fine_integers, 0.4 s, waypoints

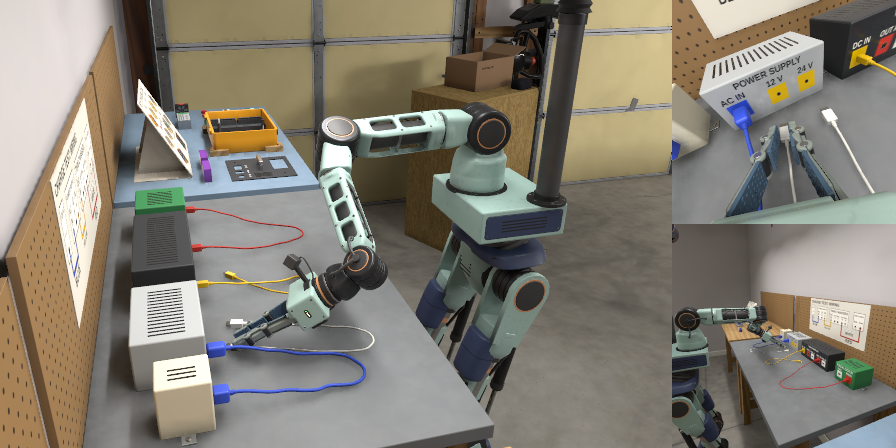R 653 267 886, 81 -22 -55, -27 -96 0, 17. Base. Camera 765 1316 1590, -25 -88 -40, -96 27 0
65283,26723,88643,26334,-3604,14265,1679,0,0,0

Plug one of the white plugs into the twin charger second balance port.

64864,25630,92147,26380,-3495,14289,0,-2,-1,-1
